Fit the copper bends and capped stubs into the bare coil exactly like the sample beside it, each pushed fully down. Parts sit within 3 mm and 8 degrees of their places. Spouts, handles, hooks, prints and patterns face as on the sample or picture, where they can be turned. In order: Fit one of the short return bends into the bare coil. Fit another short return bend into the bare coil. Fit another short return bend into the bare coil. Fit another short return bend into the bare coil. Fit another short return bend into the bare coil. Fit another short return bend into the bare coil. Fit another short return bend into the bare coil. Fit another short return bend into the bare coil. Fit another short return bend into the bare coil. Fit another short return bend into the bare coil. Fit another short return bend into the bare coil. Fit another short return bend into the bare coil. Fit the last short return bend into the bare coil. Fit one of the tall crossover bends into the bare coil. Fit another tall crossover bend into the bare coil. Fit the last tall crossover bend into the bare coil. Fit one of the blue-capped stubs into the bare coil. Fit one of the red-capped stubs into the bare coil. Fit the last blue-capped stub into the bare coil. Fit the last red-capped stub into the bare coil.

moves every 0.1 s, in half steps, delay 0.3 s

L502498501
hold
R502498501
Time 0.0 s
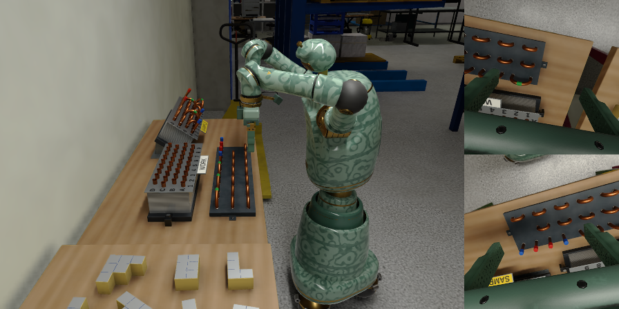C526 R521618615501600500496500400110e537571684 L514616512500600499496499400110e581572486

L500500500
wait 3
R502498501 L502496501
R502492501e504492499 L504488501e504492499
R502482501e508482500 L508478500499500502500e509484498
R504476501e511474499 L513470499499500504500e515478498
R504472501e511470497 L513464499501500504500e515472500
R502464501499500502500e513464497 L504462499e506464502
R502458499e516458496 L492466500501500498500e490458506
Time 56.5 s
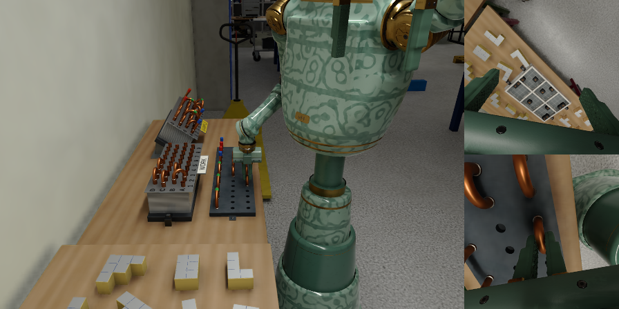C526 R513677560500600500600500500012e559590605 L548525376500600499554500416110e617476402

R464426496
R442424490e472510492
R425426487e455520481
R413434487e437522476
R407442484e426522471
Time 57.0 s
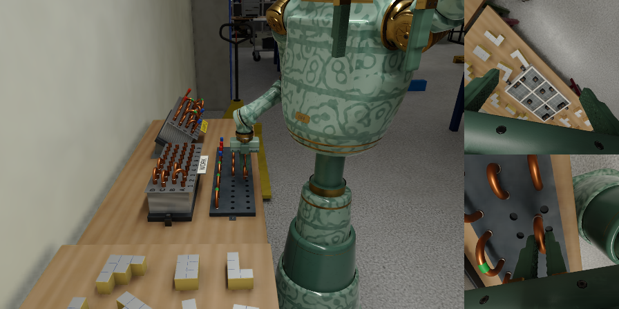C526 R510664559500600500600500500012e558588608 L548525376500600499554500416110e617476402

R401450484
R397460486
R395466484
R395472484
R395480484e417496455
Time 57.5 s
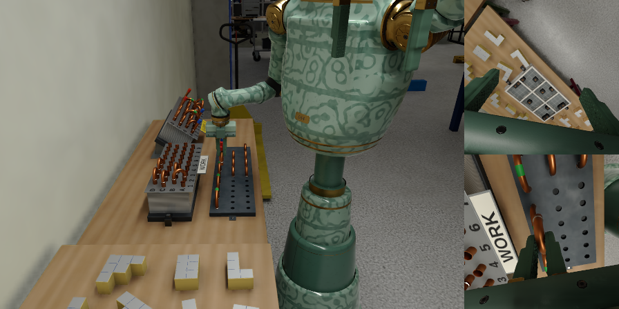C526 R486647555500600501600500500012e541594601 L548525376500600499554500416110e617476402

R395486484e421490451
R401494484e425484453
R409502486e432480458
R429510490e448484465
R452514493
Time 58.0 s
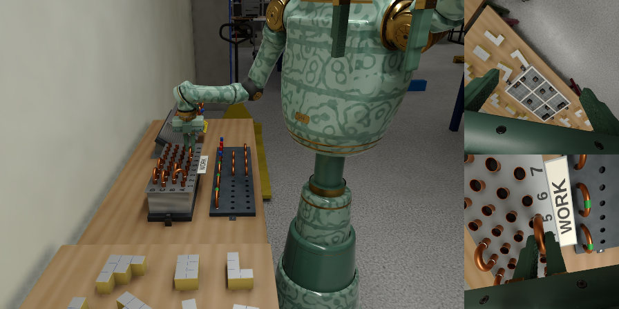C526 R457641551501600501600499500012e516593589 L548525376500600499554499416110e617476402

R476510495
R494504498
hold
hold
R502506502498500500500
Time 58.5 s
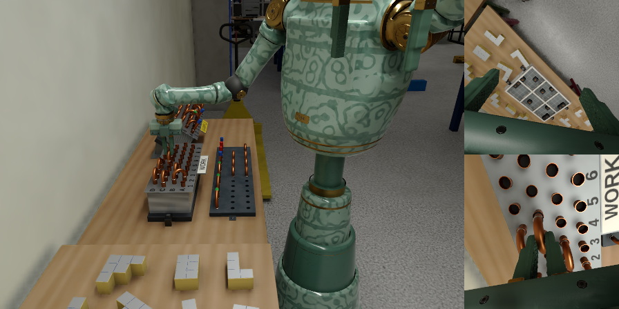C526 R439643548500600501600500500012e503589581 L548525376500600499554500416110e617476402

R502512500
R500516500
R500516500
R500518500
R502520500
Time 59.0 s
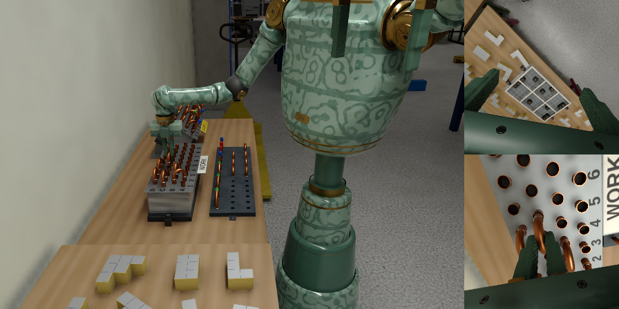C526 R439644548500600500600500500012e504589581 L548525376500600499554500416110e617476402

R502526502
R504528502
R504530504
hold
hold
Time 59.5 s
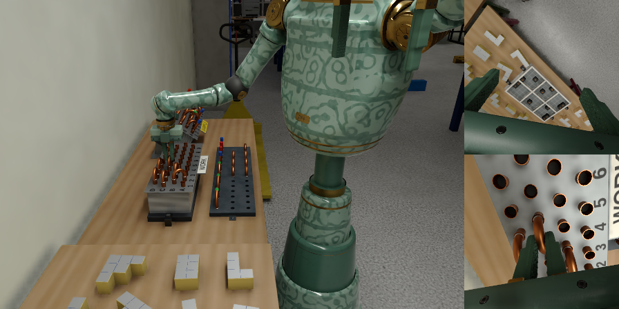C526 R439648548500600500600500500012e503589580 L548525376500600499554500416110e617476402

R504516502
R502506502500500498510
R502502502500498496509
hold
hold
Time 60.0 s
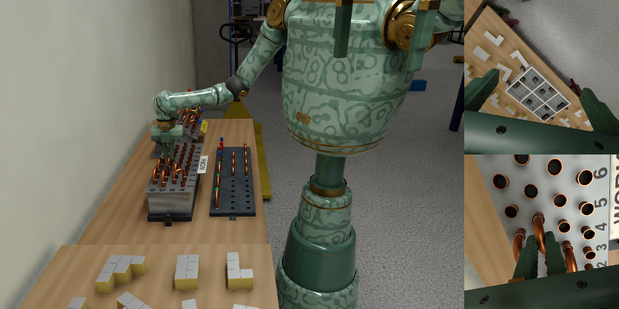C526 R439648548499600500600501500012e504589581 L549526376500600499554500416110e617476402

R502494500
R500476500
R504458502
R525460514
R552478527500502500506
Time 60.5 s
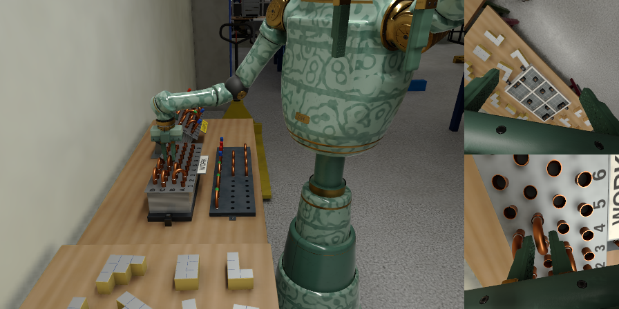C526 R440648548501600500600499501021e503589581 L548525376500600499554500416110e617476402

R572498538e563518550
R583512545e575516555
R585520545e579510555
R583526545e579504553
R582530543e577498549
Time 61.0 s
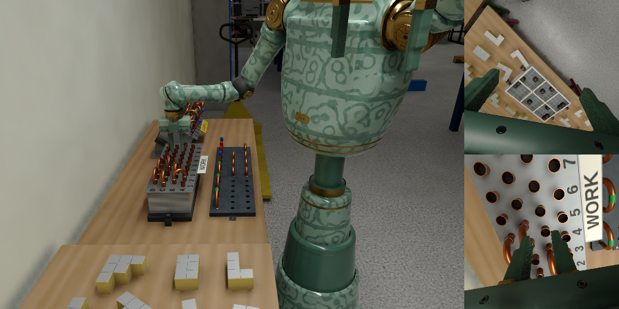C526 R449641553500600500600500500027e512591589 L548525376500600499554500416110e617476402

R582534543e580494543
R582536543e580490539
R578540543e576488535
R576546541
R574550539
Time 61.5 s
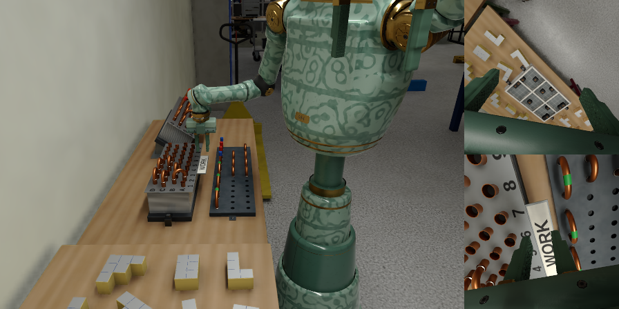C526 R472648565500600500600500500027e534592603 L548525376500600499554500416110e617476402

R566554534
R558556532
R543552523502500500500
R527542514
R514524507
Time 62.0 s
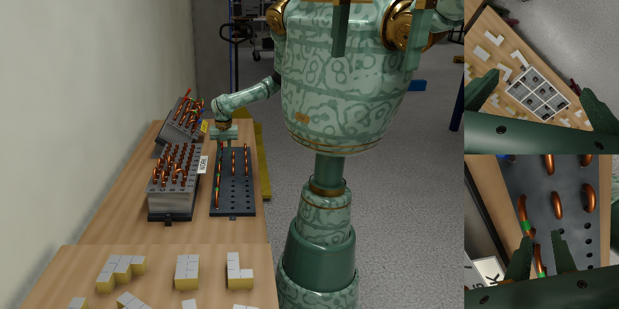C526 R492661576501600500600499500027e552588610 L548525376500600499554500416110e617476402

hold
R502500502
hold
R500502500500500500496
R500516500
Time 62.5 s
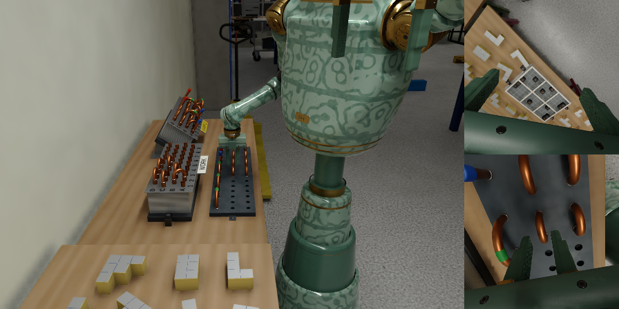C526 R499670579501600500600499500027e557587611 L548525376500600499554500416110e617476402

R500532500500500502492
R500532500e501510484
R500522500
R502510500
hold
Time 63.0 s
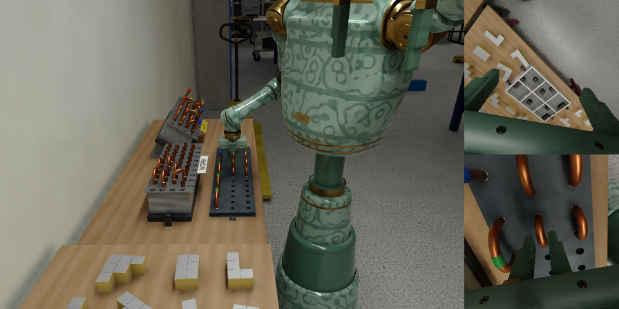C526 R499674580500600500600500499019e556588610 L548525376500600499554500416110e617476402

hold
R500500500500500500481
hold
hold
hold
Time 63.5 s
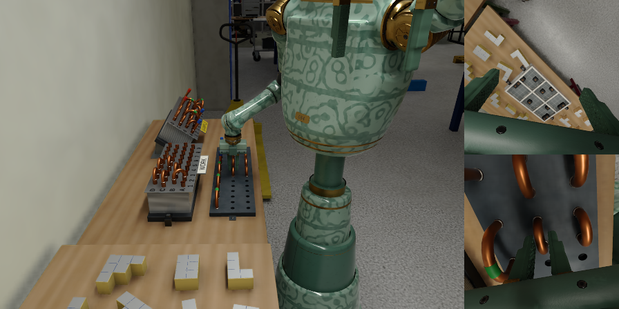C526 R499677580500600500600500500019e557589608 L548525376500600499554500416110e617476402

R500496500
R500476500
R498454500500498500500
R492440494500486500500
R483432487500472500500
R471426480500466498500
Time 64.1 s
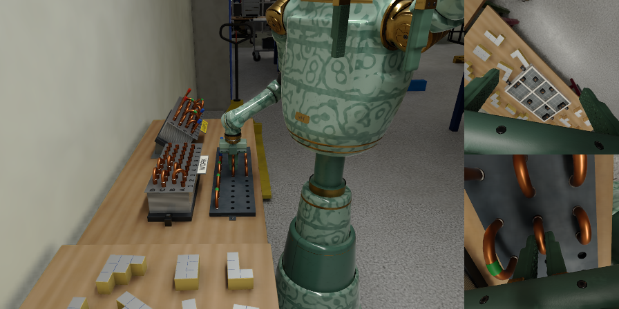C526 R499675579500600500600500500012e557588609 L548525376500600499554500416110e617476402

R460426471500464498500e451494517
R448430465500464500500e439500506
R442438460500464500500e428502500
R439446454500464500500e418504491
R435456452498464500500e415504483
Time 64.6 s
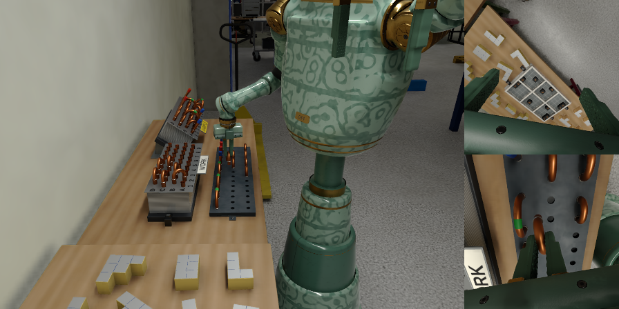C526 R493656575500600500597500524012e551584615 L548525376500600499554500416110e617476402

R429464450498464498500e414506471
R427470449500466500500e416506461
R425478447500464500500e423506453
R427488445500464500500e431508446
R433498448498466502500
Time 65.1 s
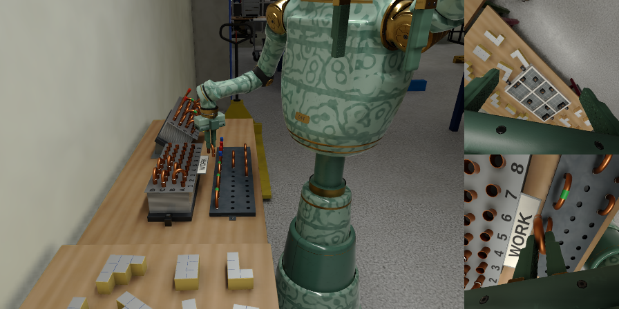C526 R476643563500600500583500556012e529585612 L548525376500600499554499416110e617476402

R439506454498466502500
R452512467500470502500
R467516476500476502500
R485510487500486502500
hold
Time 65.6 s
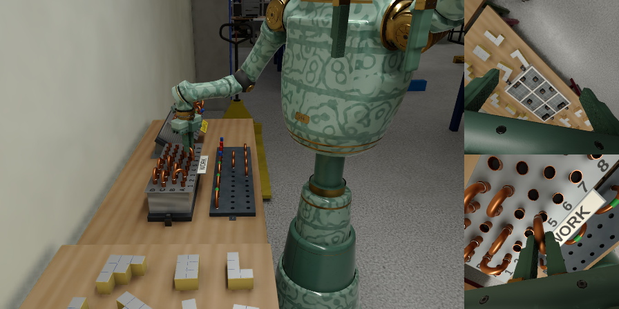C526 R457641549501600500560499580012e510587597 L548525376500600499554499416110e617476402

R502500500
hold
hold
R502506500500500498500
R504510502502500496500
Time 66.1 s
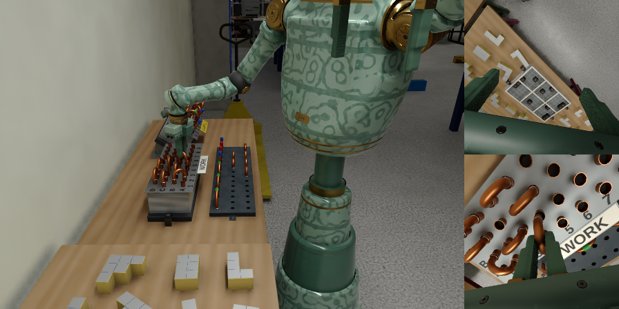C526 R452643545500600501550500587012e506587593 L548525376500600499554500416110e617476402

R502512502
R502514500502502498500
R502518500
R500524502500500500500
R502528502
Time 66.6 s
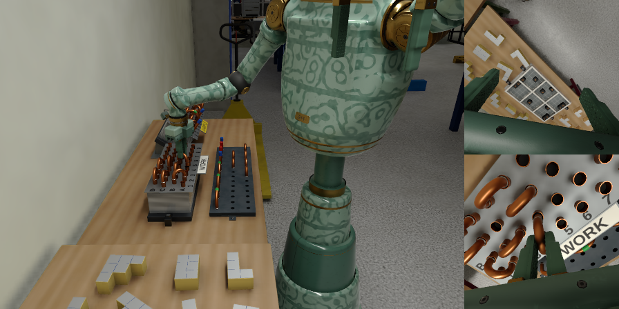C526 R452645546501600502550498587012e506587592 L548525376500600499554500416110e617476402

R504530502
R506530504
hold
hold
hold
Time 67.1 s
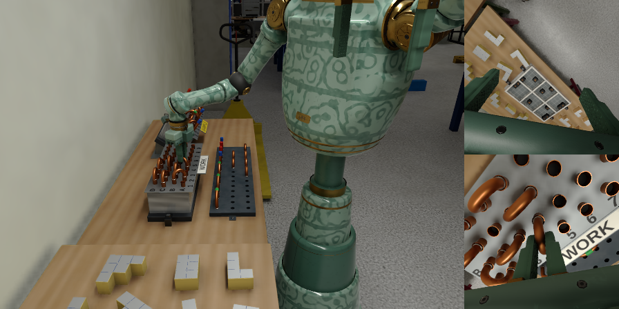C526 R452649545501600501550498586012e506587590 L549525376500600499554500416110e617476402

R504516502
R504506502502500498510e506506496
R502504502500500498509
R500494500
R502472498
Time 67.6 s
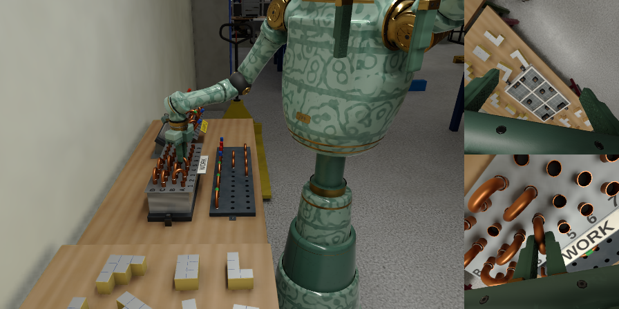C526 R452649545501600501550498586012e506587591 L549526376500600499554500416110e617476402

R506454502500502502500
R529460516500514500500
R556476532500528500506
R574494543500536500500e559502556
R585508547500536500500e573502555
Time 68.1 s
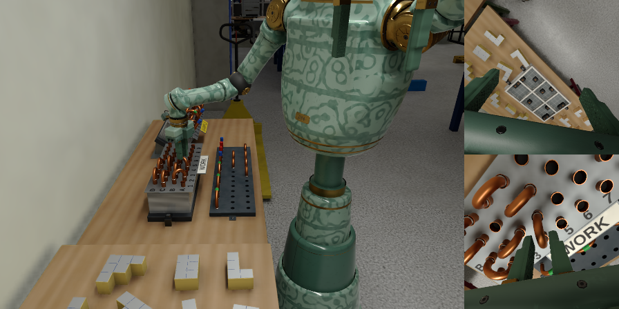C526 R453644546501600502551498586021e507587592 L548525376500600499554500416110e617476402

R589518550500536500500e579498555
R585522547500536500500e581494549
R583528547500536500500e584492541
R583534547500536500500e588490533
R581538545500536500500e589490523
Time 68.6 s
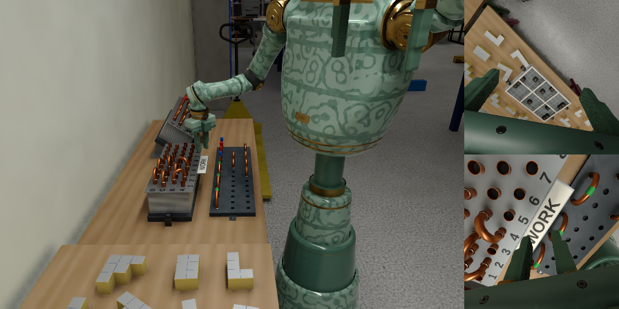C526 R473643557501600501575499566027e523587607 L548525376500600499554500416110e617476402

R580542543500536500500e589488517
R578548543500534500500e588486509
R574552541502534500500e584486501
R566556538502536500500e573490492
R560560534500534500500e563494488
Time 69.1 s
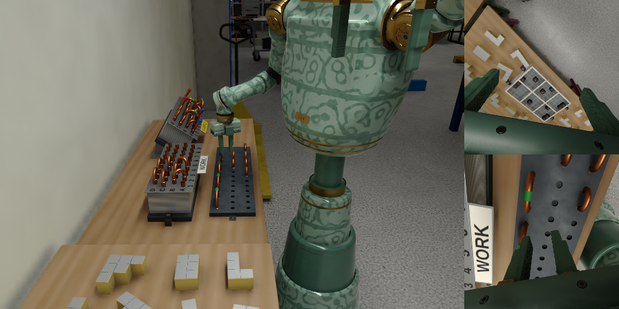C526 R495652569501600500593499537027e548584616 L548525376500600499554500416110e617476402

R545554525500530500500
R529544516500524500500
R514524507500514500500
hold
hold
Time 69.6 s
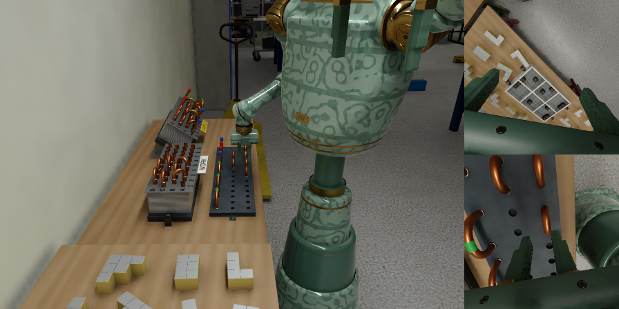C526 R512667578501600500600499505027e566582614 L548525376500600499554500416110e617476402

hold
R500500500
R500510500500500500496
R498526500500498502500
R498532500500498502496
R500526500
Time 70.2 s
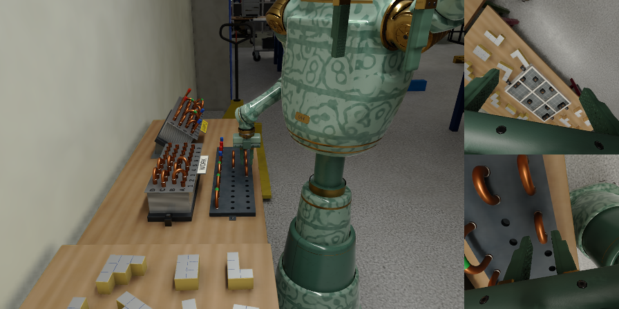C526 R514670579501600500600499499027e568582613 L548525376500600499554500416110e617476402

R500516500
R500506500
hold
hold
R500500500500500500481
